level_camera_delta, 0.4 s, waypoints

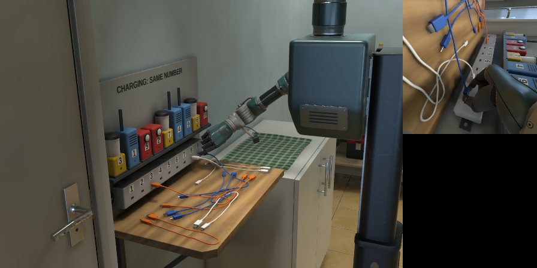R -9 560 1594, -70 64 32, -41 1 -91, 2, tips 16 36 124, 15 61 125, 7 45 63, -10 43 56, -22 42 51. Base. Camera 625, -1 29 96, 100 3 0

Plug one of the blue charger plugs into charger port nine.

R492499508501501500498t503534483i508464480m500500500r500500500l500500500 B500500500
